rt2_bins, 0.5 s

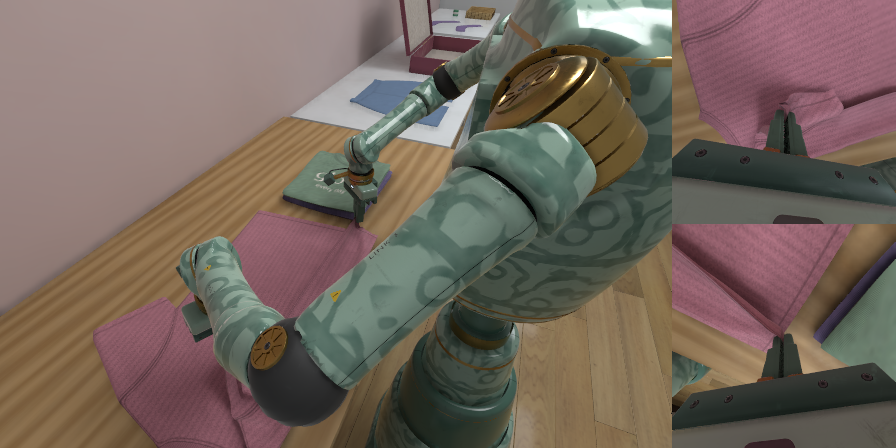R 353 -248 62, -1 0 -100, 70 -71 -1, 2. L 447 266 106, 11 -8 -99, -54 -84 0, 3. Base. Camera 103 625 725, 27 -75 -61, -94 -35 2

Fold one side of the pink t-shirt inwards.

0 128 128 129 128 128 128 255 128 128 129 128 128 128 248 128 128 128
